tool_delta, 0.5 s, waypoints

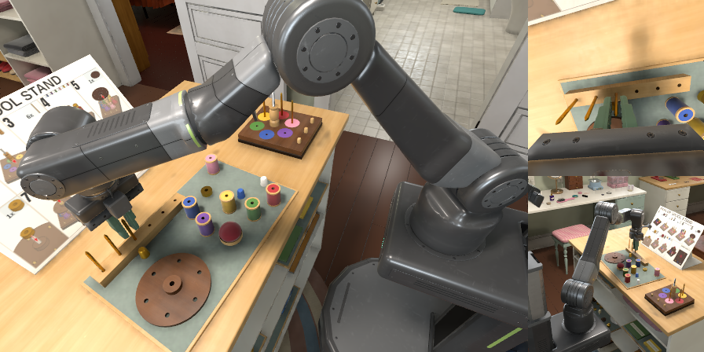R -302 470 338, 0 100 0, 58 0 82, 14. Base. Camera 541, -5 71 70, 100 6 0

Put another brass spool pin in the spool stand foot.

R499499488500500501486 B500501500
